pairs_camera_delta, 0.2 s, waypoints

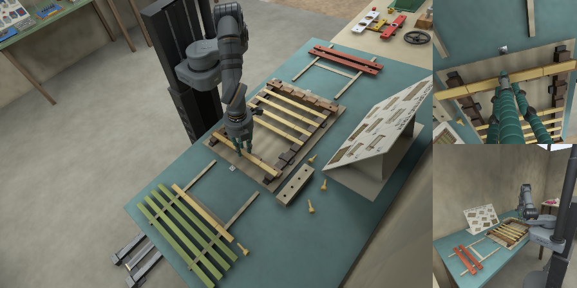R 107 23 990, 18 60 78, -95 -10 30, 30. Base. Camera 869, -18 -60 -78

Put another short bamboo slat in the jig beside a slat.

position x=+31 y=-35 z=+20 rotation rx=+0.5 ry=-0.3 rz=-0.2 grip=-10 | base forward=+0 left=+0 turn_left=+0.0
